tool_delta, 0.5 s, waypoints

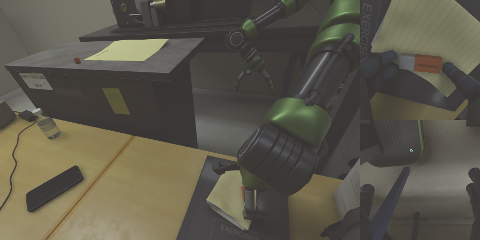R 286 424 745, 13 99 3, -90 10 43, 126, tips 0 -75 146, 12 74 147, -12 74 147. L 113 430 233, 0 100 0, 13 0 99, 63, tips 0 40 146, 12 -40 147, -12 -39 147. Camera 1219, -8 60 79, 99 13 0

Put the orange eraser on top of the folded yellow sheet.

R500501500500500500500 L500500500500501499513t500509500i500495500m500495500
